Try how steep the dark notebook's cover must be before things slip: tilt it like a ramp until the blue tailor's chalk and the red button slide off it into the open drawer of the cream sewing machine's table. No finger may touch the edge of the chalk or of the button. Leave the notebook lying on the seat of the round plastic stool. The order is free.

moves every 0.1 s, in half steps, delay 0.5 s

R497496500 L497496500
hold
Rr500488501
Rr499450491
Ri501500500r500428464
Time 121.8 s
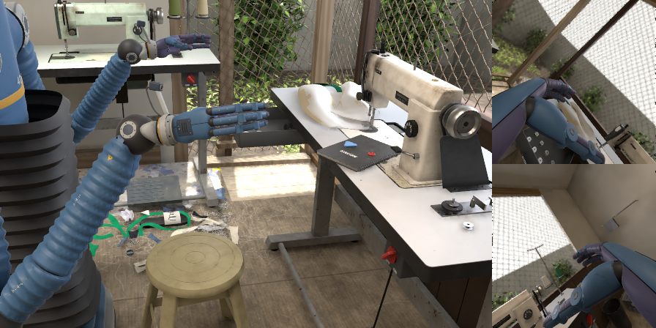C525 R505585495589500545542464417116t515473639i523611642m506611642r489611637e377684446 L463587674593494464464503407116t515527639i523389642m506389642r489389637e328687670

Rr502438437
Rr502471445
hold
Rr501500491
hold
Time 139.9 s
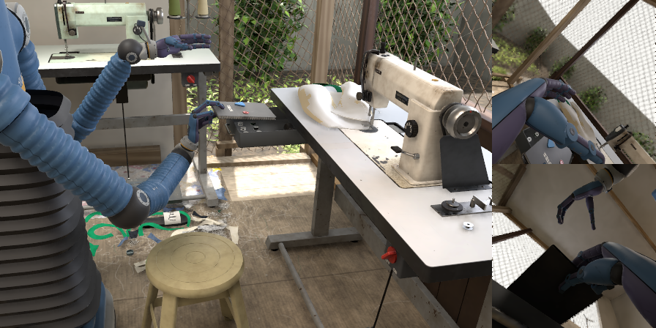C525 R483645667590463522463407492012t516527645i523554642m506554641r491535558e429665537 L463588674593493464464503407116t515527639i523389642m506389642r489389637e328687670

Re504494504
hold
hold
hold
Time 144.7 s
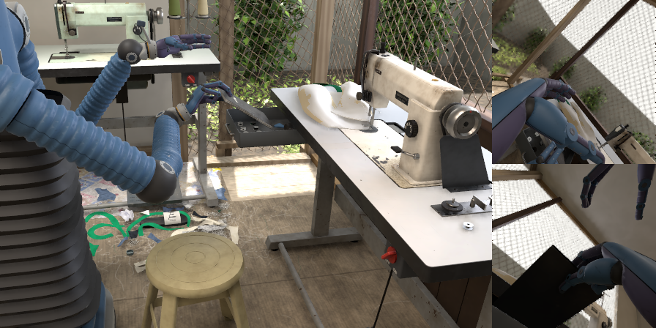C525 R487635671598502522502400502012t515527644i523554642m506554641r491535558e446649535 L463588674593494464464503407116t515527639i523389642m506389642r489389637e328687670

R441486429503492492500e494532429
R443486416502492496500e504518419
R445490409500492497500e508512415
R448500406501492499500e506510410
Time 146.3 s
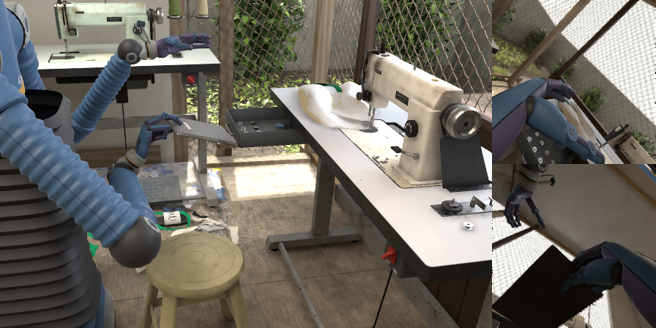C525 R451644607589483543484401493012t515527644i523554642m506554641r491535558e445655472 L463588674593494464464503407116t515527639i523389642m506389642r489389637e328687670

R490550413501492499500e478480430
R491554415500492497500e478480433
R491556418500492497500e478482438
R493558419501492499500e476482446
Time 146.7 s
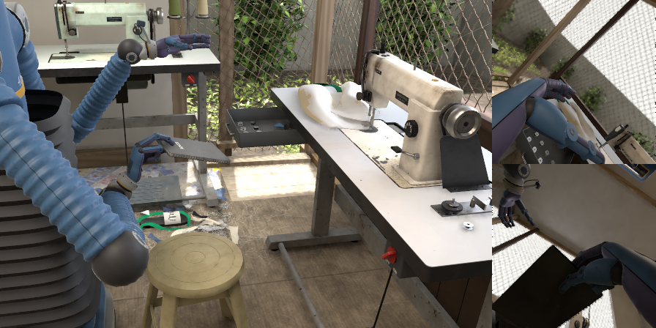C525 R448653590586483548485401492012t515527644i523554642m506554641r491535558e441651453 L463588674593494464464503407116t515527639i523389642m506389642r489389637e328687670

R492560422500492500500i498489495m500490494e477484453
R491560423501492499500e473490454
R491564426501492499500e453504448
R492566428501492499500e452506455
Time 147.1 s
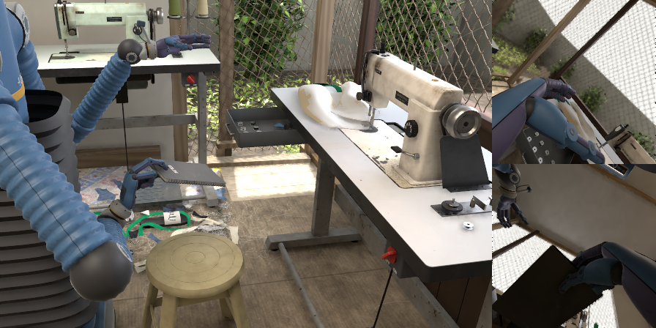C525 R445665572583482553485402491012t515527644i523554642m506554641r491535558e436646438 L463588674593494464464503407116t515527639i523389642m506389642r489389637e328687670

R491570426501492499500e461504465
R491572429501492499500e456510468
R488576435500490500500e453518473
R490574443500492500500e451524480
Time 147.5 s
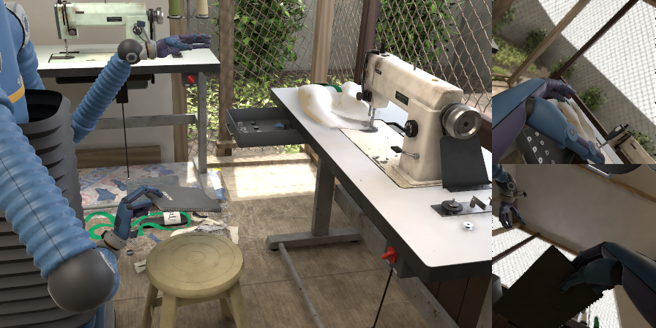C525 R443681554579483559486402490012t515527644i523554641m506554641r491535558e429645427 L463588674593494464464503407116t515527639i523389642m506389642r489389637e327687670

R494570456501494499500e456528494
R495564472e455536501
R498556486500498500500e463536510
R496550493
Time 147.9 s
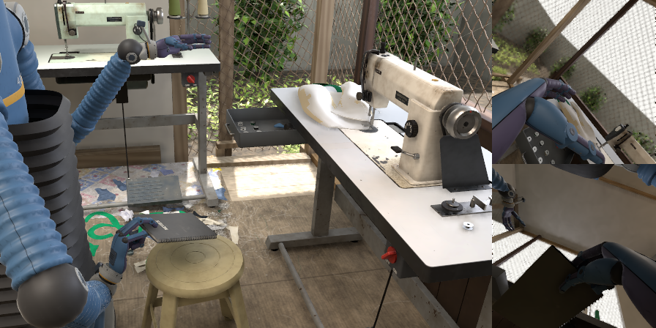C525 R441695541575483564487402489012t515527644i523554641m506554641r491535558e419646420 L463587674593494464464503407116t515527639i523389642m506389642r489389637e328687670

R496542496e475530518
R494540497e467532515
R493540496e470530515
R495536494e471528513
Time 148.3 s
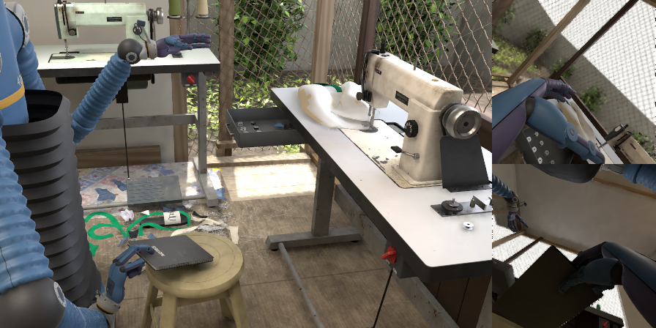C525 R440710534572483567487402488012t515527644i523554641m506554641r491535558e410653419 L463588674593494464464503407116t515527639i523389642m506389642r489389637e328687670

R494530497e466526510
R494522497e473518506
R496514498
R499508499i498487495
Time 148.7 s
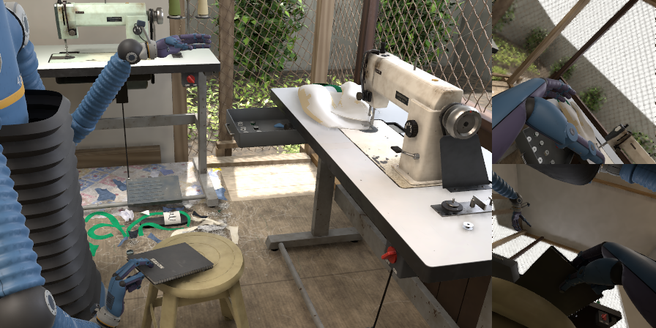C525 R439721533572482567486402488011t515529645i523555641m506555640r491535558e404659422 L463587674593494464464503407116t515527639i523389642m506389642r489389637e328687670

hold
hold
hold
hold
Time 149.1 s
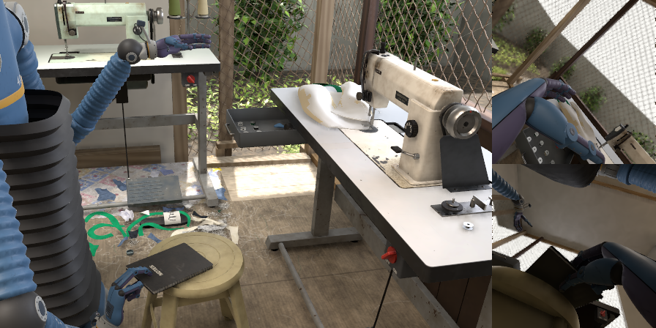C525 R439725533572481567486402487012t515529645i523556642m507556641r491535558e399663425 L463587674593494464464503407116t515527639i523389642m506389642r489389637e327687670

hold
R499498501
hold
R499498501
R499498501
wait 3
Rt501521498m499489495
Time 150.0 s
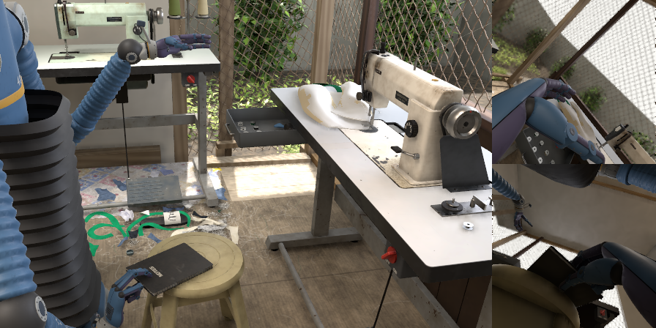C525 R439726533572481566486402487012t515529645i523556642m507556641r491535558e399664425 L463587674593494464464503407116t515527639i523389642m506389642r489389637e328687670

R500500500t501519498i498487495m499490496
Rt501514499i498491496m499492497
R499500501t500504500i499497499m500497499
R499500501t500499500i500501500m501501500
R500500500
R500500500t501500500i500502500m500501500
R500500500t500499500m500501500
R499500499t500498500i500502500m500502500
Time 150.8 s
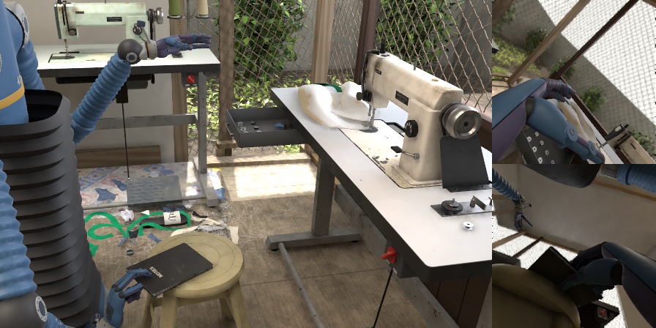C525 R439726533572481567486402487014t515527645i523556641m506556641r491535558e399664425 L463587674593494464464503407116t515527639i523389642m506389642r489389637e328687670

R496500498t500492500i500506500m500507500r500498503
R492500494t500495500i500504500m499504500r500498506
R478500480t500494499i500506500m499506500r500498507e478500485
R464498468t500493499i500506500m500506501r500499507e461498473
R456496462499500501500t500491499i500508500m500508501r500498506e463492469
